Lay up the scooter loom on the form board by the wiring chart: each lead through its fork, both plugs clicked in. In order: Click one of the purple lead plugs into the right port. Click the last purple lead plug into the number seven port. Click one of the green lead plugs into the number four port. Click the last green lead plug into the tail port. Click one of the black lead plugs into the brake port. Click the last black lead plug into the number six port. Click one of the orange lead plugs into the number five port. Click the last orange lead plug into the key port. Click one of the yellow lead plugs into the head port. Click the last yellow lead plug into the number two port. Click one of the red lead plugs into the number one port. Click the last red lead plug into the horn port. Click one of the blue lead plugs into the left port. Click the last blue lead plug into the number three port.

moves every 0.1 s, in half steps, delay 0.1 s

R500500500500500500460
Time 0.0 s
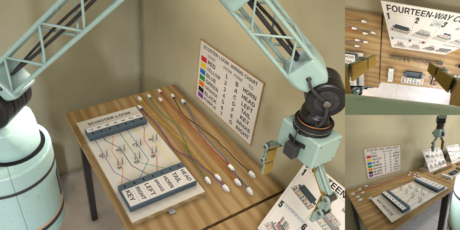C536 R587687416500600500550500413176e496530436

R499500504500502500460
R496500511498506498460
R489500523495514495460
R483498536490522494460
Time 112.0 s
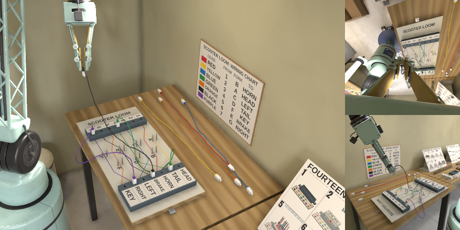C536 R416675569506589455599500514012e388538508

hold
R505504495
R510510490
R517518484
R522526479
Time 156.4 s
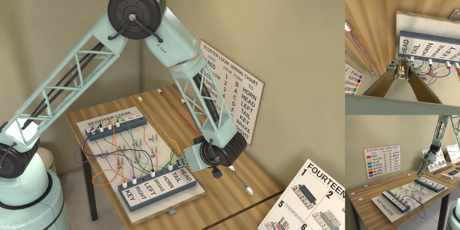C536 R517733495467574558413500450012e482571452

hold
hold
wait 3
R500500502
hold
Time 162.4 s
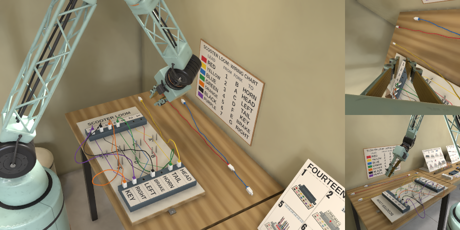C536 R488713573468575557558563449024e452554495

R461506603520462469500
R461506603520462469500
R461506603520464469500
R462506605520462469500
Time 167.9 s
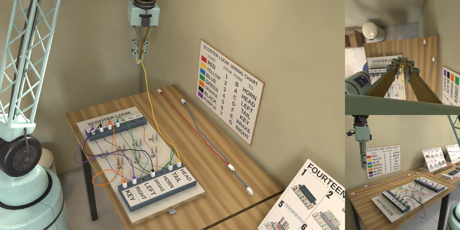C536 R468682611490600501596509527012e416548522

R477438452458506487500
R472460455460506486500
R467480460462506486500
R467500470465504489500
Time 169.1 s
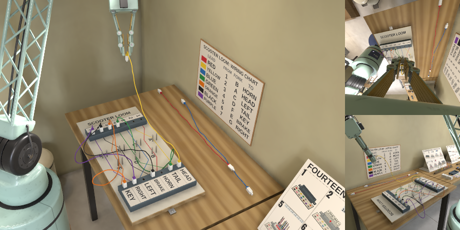C536 R456670596508589455598500517012e407550533

hold
hold
R502504502
R504506501
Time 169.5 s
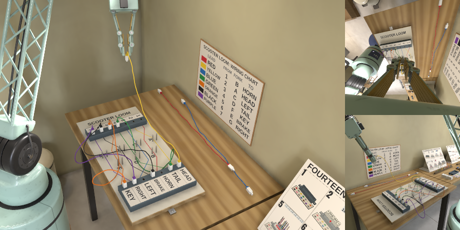C536 R456670596508589455598500517012e407550533

R506510501500496500500
R506512501500494500500
R509514502500494498500
R509514502
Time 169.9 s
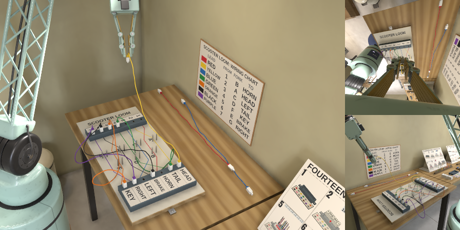C536 R457672596508589455598500519012e407551534

R506510501500496500500
R506506501
R502504502502498500500
hold
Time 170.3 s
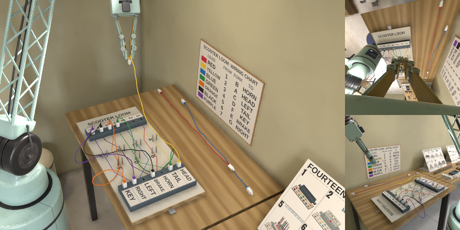C536 R459674596510589455598500522012e408552535

R500500500
hold
hold
R503504495
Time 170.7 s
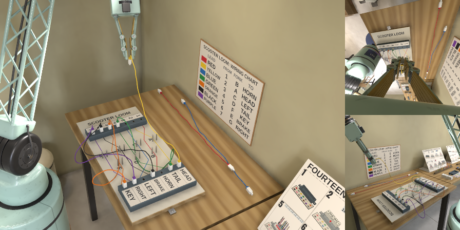C536 R459675596510589456597500522012e408551534

R506510489
R512518481
R517524474
R521532467500498500500
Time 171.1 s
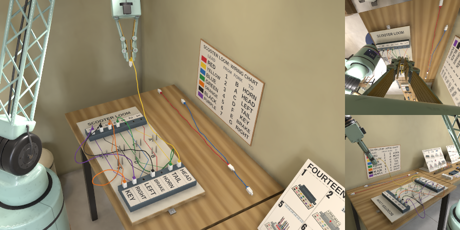C536 R460677594510589456597500522012e408551534

R522538462
R522540460498496502500
R520536463497496505500
R518532469496494511500
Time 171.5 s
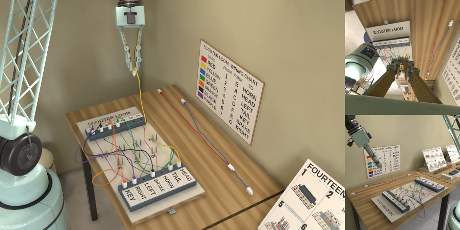C536 R465684587510589455597501524012e411551532

R513530475493492516500
R508528480490490521500
R503526485489488525500
R499524488488486529500
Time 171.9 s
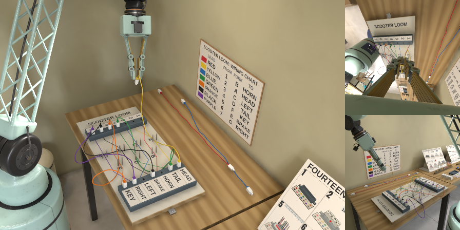C536 R468691581503588452595513529012e417554534

R498524490489486533500
R498526490489486535500
R500526492489488533500
R500534492490488529500
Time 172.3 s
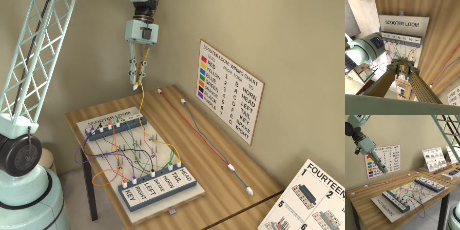C536 R467696579489583445586536537012e425560542

R499544496489490525500
R498556498489490517500
R498564502490490508500
R495566503493490497500
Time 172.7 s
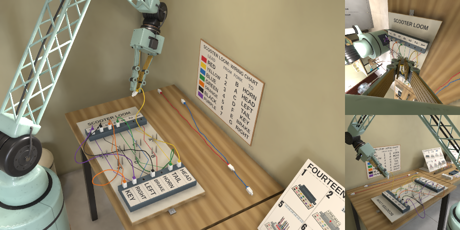C536 R467705578479575438574554540012e434570551

R493566506495490487500
R489558505499492476500
R488548503504492471500
R486536501509494465500
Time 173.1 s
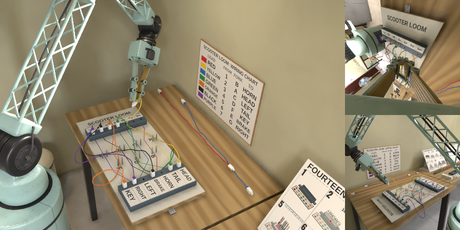C536 R466719578487572432575552540012e434577561

R486530501510494463500
R484524500512494462500
R485524497513494464500
R486522493511496467500
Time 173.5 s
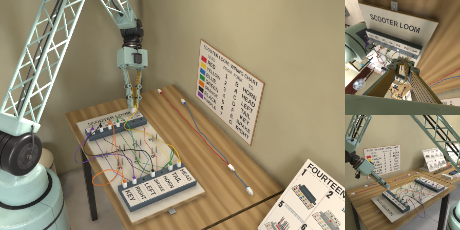C536 R463726578509576435584529546012e423573562

R492522492510498469500
R495520489507498476500
R499516488504498483500
R501512487503498487500
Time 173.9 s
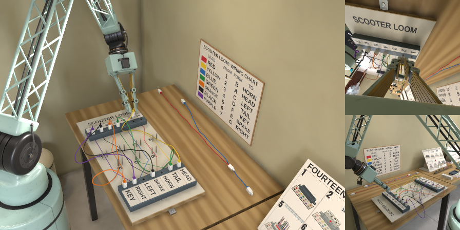C536 R461731576527575440587507549012e414571562

R502508489502498491500
hold
R500500498
hold
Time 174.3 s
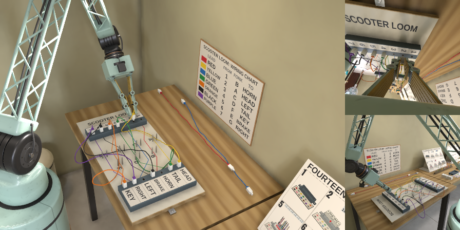C536 R461733574533574442587500550012e412571563

hold
R500502500498502498500
R500502500495502497500
R500502500493500497500
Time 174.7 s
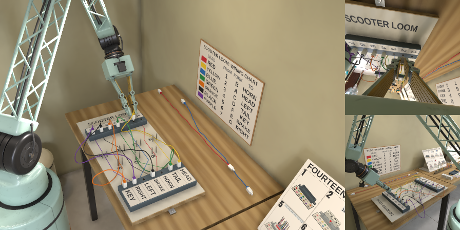C536 R461733574533574442587500549012e412571563

R500502500495500497500
R500506498
R500506498
R500510500
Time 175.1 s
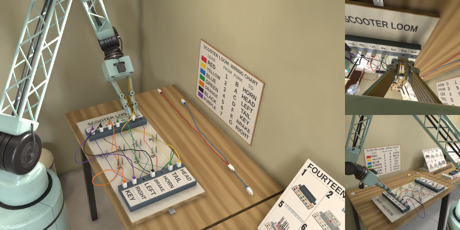C536 R461733574534572439587500549012e412573566

R500512500
R500514500
R500516500
R500518500
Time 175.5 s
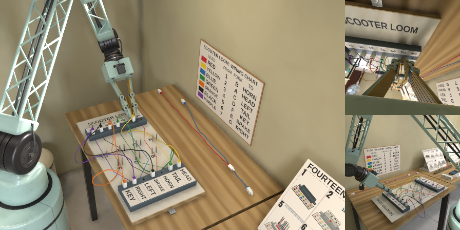C536 R461735574535571439587500549012e412574567

R500518500
hold
hold
R500512498
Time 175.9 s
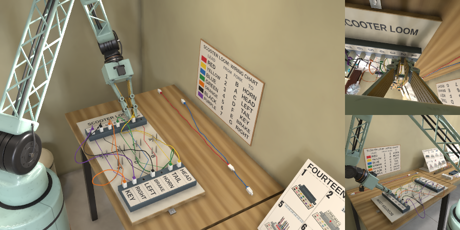C536 R461737574535571438587500549012e413576569

R500514500
hold
hold
hold
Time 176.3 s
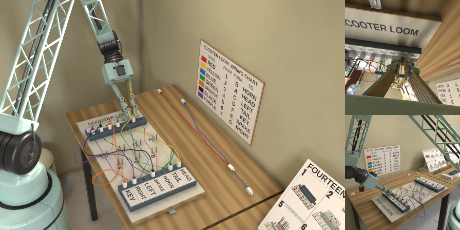C536 R461737574535570438587500549012e413576569

R502508498
R502504498
R502500498
R500498500
hold
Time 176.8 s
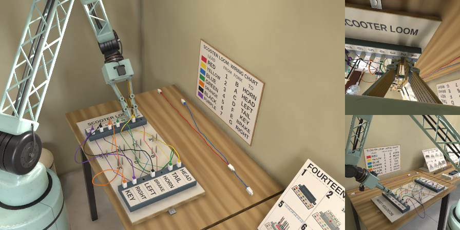C536 R461737574534572439587500549012e413575568

R500498500498500498500
hold
hold
R500498500500500500512
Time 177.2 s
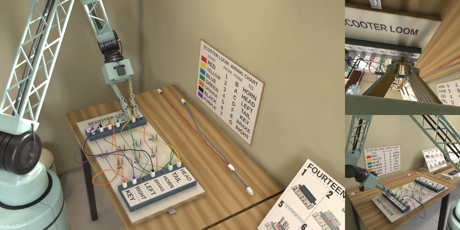C536 R461737574534571439587500549012e413575568

hold
hold
R500500500
R500500500
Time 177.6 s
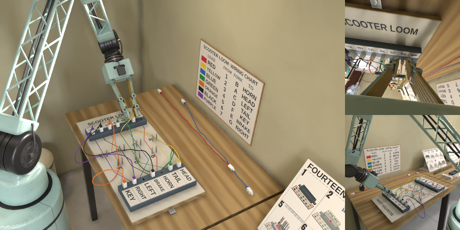C536 R461737574534572439587500549024e413575568

R495490507
R491478514
R488460519
R490450521
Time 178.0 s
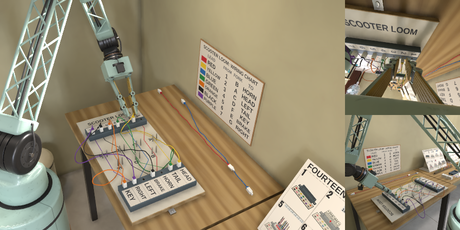C536 R460734576534571439587500549024e412574567

R491454516505500503500
R495468507507500505500
R500470500511500506500
R500464502516502509500
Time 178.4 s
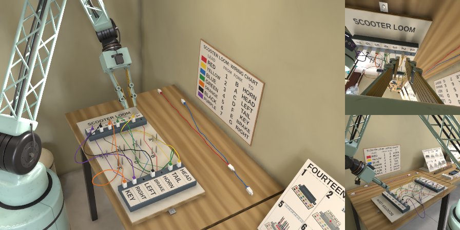C536 R459725579533575442587500549024e409568561

R504450507521502512500
R510440518528500514500
R518444533533500517500
R527458547535502519500
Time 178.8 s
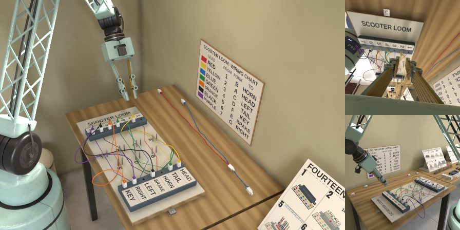C536 R460714581526586456587499549024e408558546

R540480569535502519500
R547496582535502519500
R551506593537500519500
R552512595537500519500
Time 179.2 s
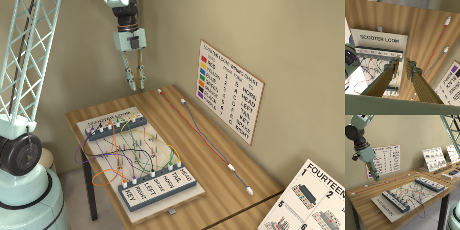C536 R468710596513596477588499548024e413553535

R552512597539500518500
R554514599539500518500
R554510597541502518500
R552514595541502518500
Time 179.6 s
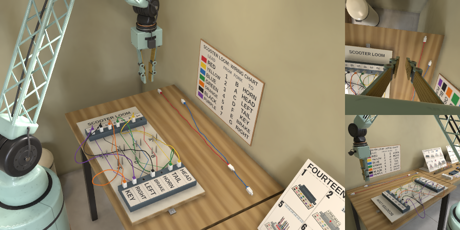C536 R478712616499600501588500547024e425557536

R548520590541500520500
R545528582541500520503
R540540571543502519500
R531550559541502520500
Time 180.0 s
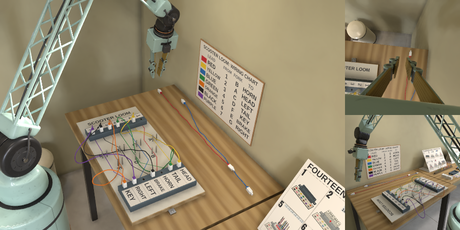C536 R488717635486596525588501547027e438564540

R524560546541502518500
R518568535539502518500
R513566522534502515500
R509560512527502512500
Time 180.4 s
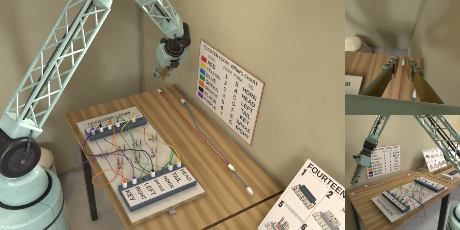C536 R492729644474584547588501547027e453574543

R503542505521502510500
R502530500513502505500
R500516500509502502500
hold
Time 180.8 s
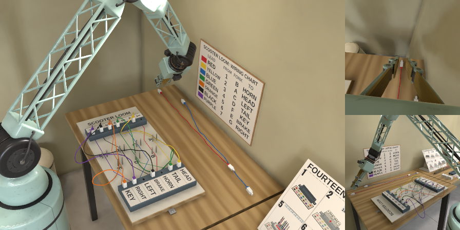C536 R493737645470576557589500546027e463582544

hold
R500500498
hold
hold
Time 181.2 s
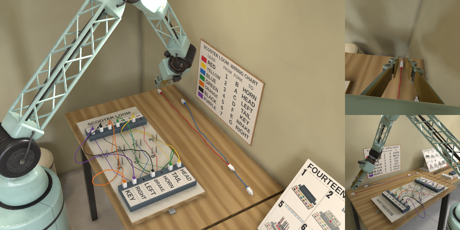C536 R493737645470576558589500546027e464583544

R498508500503498503500
R498518500507496505500
R502528500512496508500
R500530500516496509500
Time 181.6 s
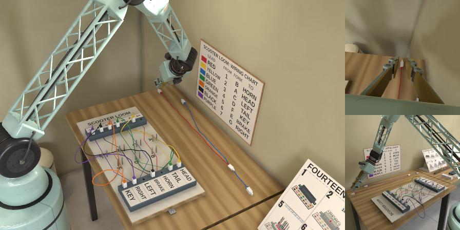C536 R493740645467573560588500547027e466585544

R502532500512498508500
R500530500507498505500
R500526500
R502522500
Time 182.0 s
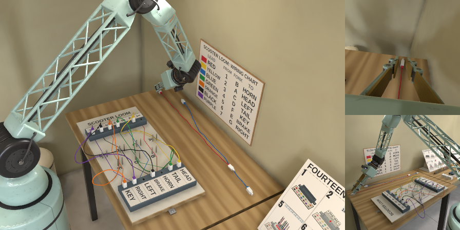C536 R493746645463567564587501549027e473592546

R500512500
hold
hold
R500500498500500500473
hold
